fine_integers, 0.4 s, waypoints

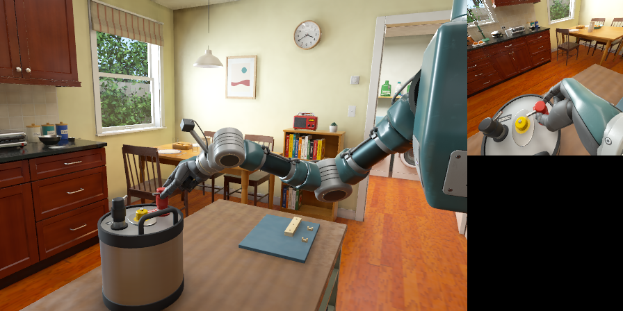R 642 -46 1068, 52 44 -73, 65 -76 1, 10, tips 17 28 124, 18 62 125, 7 45 63, -10 43 56, -22 42 51. Base. Camera 147 521 1310, 46 -87 -19, -88 -47 2
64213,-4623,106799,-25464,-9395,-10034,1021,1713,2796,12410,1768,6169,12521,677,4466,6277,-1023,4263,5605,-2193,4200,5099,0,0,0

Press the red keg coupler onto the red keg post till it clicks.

64412,-4640,107141,-25399,-9440,-10258,0,1832,3462,12210,1828,5582,12327,672,4471,6360,-1037,4291,5599,-2142,4162,5144,-34,-5,-5
